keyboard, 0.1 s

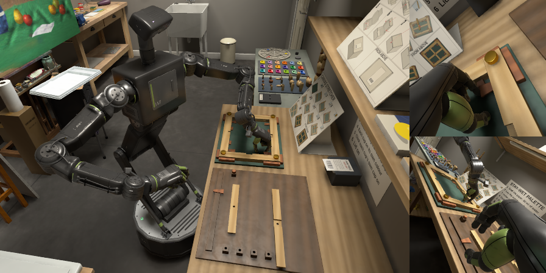R -120 774 717, 38 86 34, 65 -51 57, 36, tips 15 22 124, 24 72 125, 6 72 125, -10 40 66, -22 39 59. L 265 891 1025, 0 100 0, -100 0 3, 18, tips 15 -23 125, 15 -70 125, 6 -43 74, -10 -41 66, -22 -39 60. Base. Camera 926, -2 61 79, 100 3 0

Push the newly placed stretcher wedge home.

R> x1
